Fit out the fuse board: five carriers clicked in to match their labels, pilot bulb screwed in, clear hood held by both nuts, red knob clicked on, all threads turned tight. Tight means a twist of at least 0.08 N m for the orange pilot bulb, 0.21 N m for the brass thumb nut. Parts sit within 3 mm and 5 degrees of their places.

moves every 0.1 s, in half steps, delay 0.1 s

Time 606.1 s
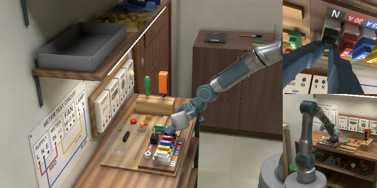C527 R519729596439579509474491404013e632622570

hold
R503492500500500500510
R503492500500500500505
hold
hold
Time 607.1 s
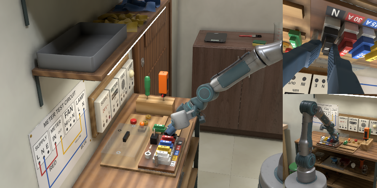C527 R519728596439579509474491404018e633622570

R492450512511486491500
R483464525519472482500
R466488544528450469500
R454510561536428460500
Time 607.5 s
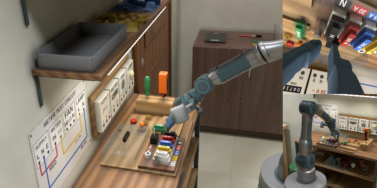C527 R517720598443582509484499401018e633621570

R446524569536416454500
R447528571533410454500
R447528571526408456500
R448528569519408458500
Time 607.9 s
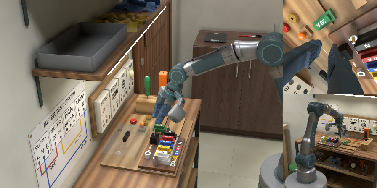C527 R507724610463593505534518408018e611629579

R452524562512414463500
R459520552507424468500
R472514537504444477500
R483508522502466486500
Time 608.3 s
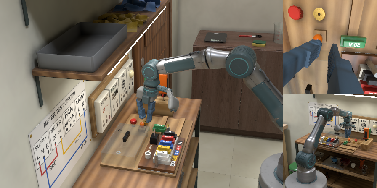C527 R497730624490599500586509450018e588646590

R491502510501482493500
R496498504500490497500
hold
hold
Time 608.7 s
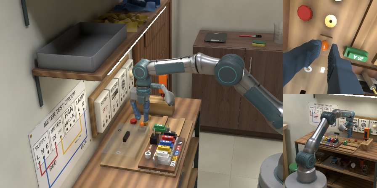C527 R493732629500600499596500472018e581654594

hold
R501498499
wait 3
R501498496501500501514
hold
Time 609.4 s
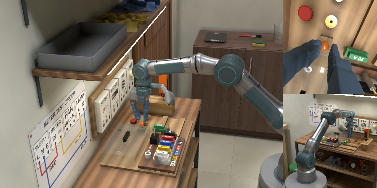C527 R493732629500600499596500472018e580654594

R503496497
hold
hold
hold
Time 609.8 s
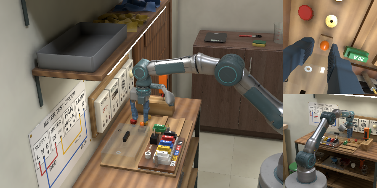C527 R493732629500600500596500472032e581653593

R501498499
R498500496
R498506493
R501518493
R506526497
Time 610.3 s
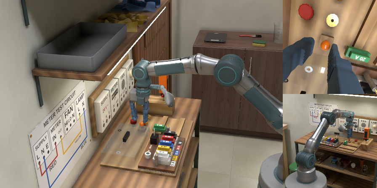C527 R492733628500600500596500472032e580654593

R504528498
R501524499
R501516499
R500508500
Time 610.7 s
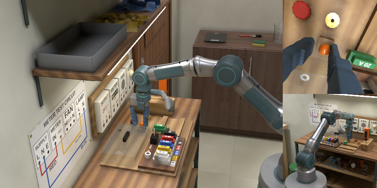C527 R492739628500600500596500472032e580655594

hold
hold
hold
hold
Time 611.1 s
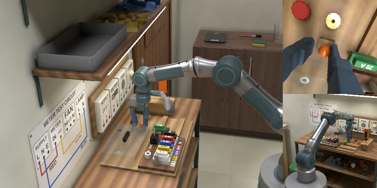C527 R492740628500600500596500472032e579655594

R501498499
R501498499501500499484
hold
R503498497500500500500
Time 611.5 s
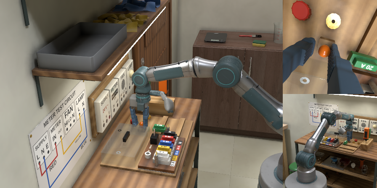C527 R492740628500600500596500472031e579655594

hold
R503486497
R503466497500500500495
R503442484500490500500
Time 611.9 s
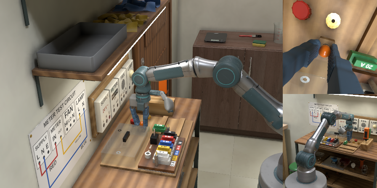C527 R492739628500600500596500472020e579655594

R505426467500476500500
R507428447500460500500
R509448430500446500500
R510472415500434500500
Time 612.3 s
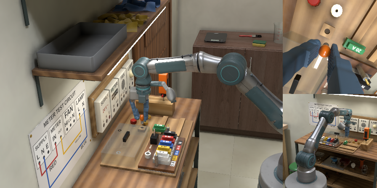C527 R493726621500600500600500493020e582651590

R510488402500424500500
R513496393500416500500
R513500390500414500500
R513502390500414500500
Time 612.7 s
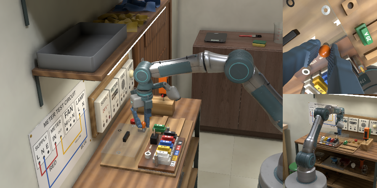C527 R494724603500600500592500540020e586644581

R513506390499414499500
R512510400499422499500
R508514419500436500500
R507516444500456500500
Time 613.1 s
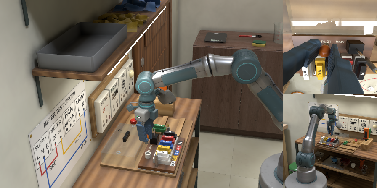C527 R497726579500600500548500588020e589641572

R504516469500476500500
R502512486499490501500
R503508494499496501500
R504504498
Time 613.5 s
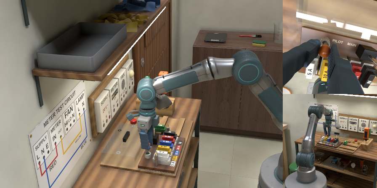C527 R497729573500600500533500594020e589640568

hold
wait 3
R501500499
R500504497
R500506497
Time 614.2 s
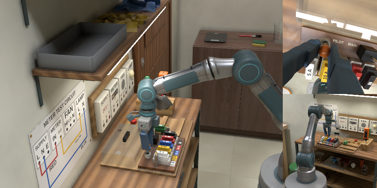C527 R497730573500600500533500595020e589640568

R501506499
R501504499
R501504499
hold
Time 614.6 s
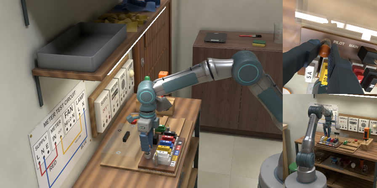C527 R497731573500600500533500595020e589641568

hold
R503498500
R503492500
hold
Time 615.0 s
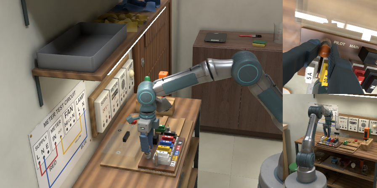C527 R497732573500600500533500595020e588641568

R504496498
R504500498
R504502498
R503502500
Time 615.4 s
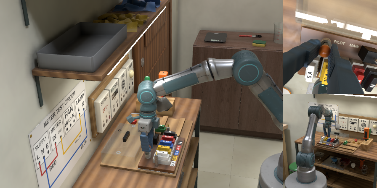C527 R497732573500600500533500595020e589641568

R503504500
hold
hold
hold
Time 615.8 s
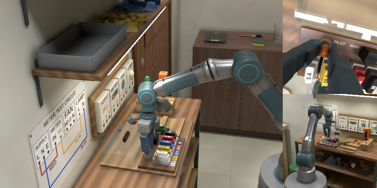C527 R497733573500600500533500595020e589641568

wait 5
R503498500
hold
R503502500
R503504500500508500500
R507504498500548500500
R511502494500594500500
R511502491500620500500
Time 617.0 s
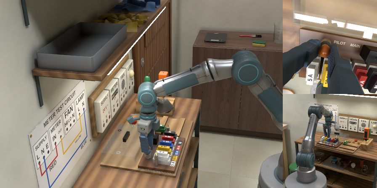C527 R497733573499600500544500590020e589641568

R509502490499624499500
R508502488499624499500
R506502487497624500500
R504502487497624500500
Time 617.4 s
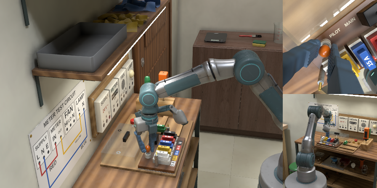C527 R499733571499600501594500535020e590640567

R501502487497624500500
R498502487497624500500
R497502489499624501500
R494502492499624501500
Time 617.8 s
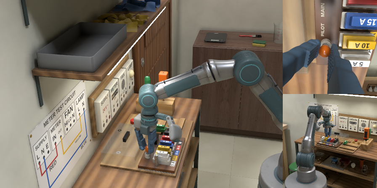C527 R498733569500600501586500450020e589640566

R493500493499626501500
R491500495499626501500
R491500498500624503500
R492500500500624503500
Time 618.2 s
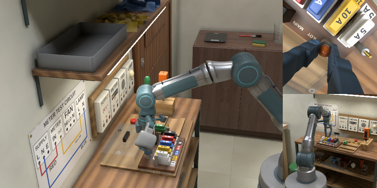C527 R496733568501600500504500400020e587642566

R492500503500624503500
R493500505500626503500
R495500506500626503500
R498500509500624503500
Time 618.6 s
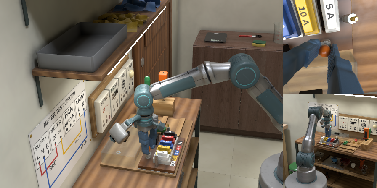C527 R494734569500600500425500433020e586643567

R499500510501616501500
R500500506501576501500
R501500501501532501500
hold
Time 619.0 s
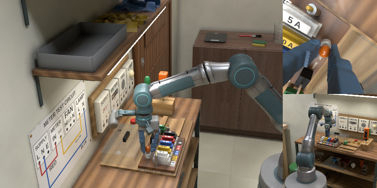C527 R494734570500600499400500503020e585644568

hold
R501500499500500500510
R501500499500500500506
hold
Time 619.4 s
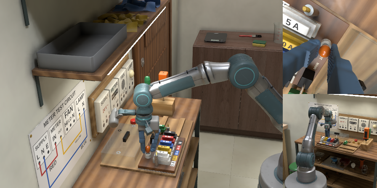C527 R494734570500600500400500505020e585644567

hold
R501498499501496501500
R500494497501482501500
R500492494500462500500
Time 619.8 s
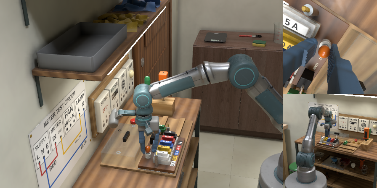C527 R493734570500600500400500503026e585644567

R501494493500430500500
R504496490500402500500
R508496488500388500500
R509496490500386500500
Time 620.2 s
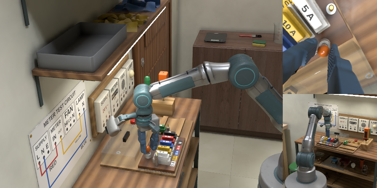C527 R493733569500600500413500451026e585643567

R511498491500386500500
R512498492500386500500
R515498495499386499500
R515498498499386499500
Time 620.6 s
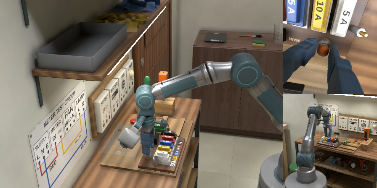C527 R495733567499600500467500406026e587642566

R514498502500386500500
R514498502500388500500
R513496506501388499500
R512498508501386499500
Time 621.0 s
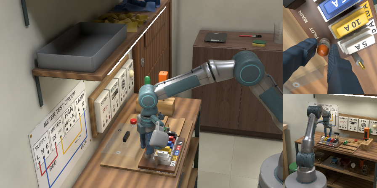C527 R498733567499600500555500416026e589640566

R510498509501386499500
R508498510500392500500
R505498510500418500500
R502498507500450500500
